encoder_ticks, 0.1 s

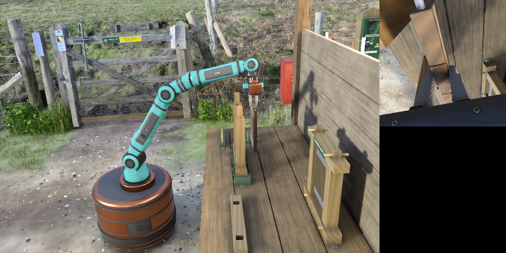R joints -14 28 49 -14 100 75, 907 153 387, 10 -22 -97, 90 44 -1, 21. Base. Camera 1536 -1554 1011, -49 78 -38, 86 50 -8
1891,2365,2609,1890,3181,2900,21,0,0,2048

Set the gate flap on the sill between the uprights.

1924,2343,2641,1894,3158,2872,0,0,0,2048
